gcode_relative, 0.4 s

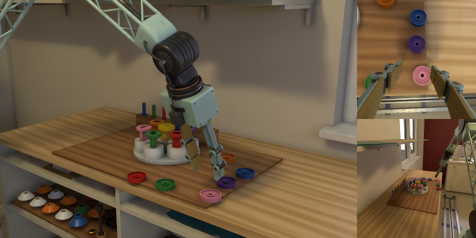R 337 -851 977, 34 -4 -94, -15 -99 -2, 72. Base. Camera -573 -1493 1423, 75 61 -27, 63 -78 0

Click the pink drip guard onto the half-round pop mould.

G91 G1 X-8.1 Y-14.4 Z-21.5 A0.1 B-0.1 C-0.6 S72.0
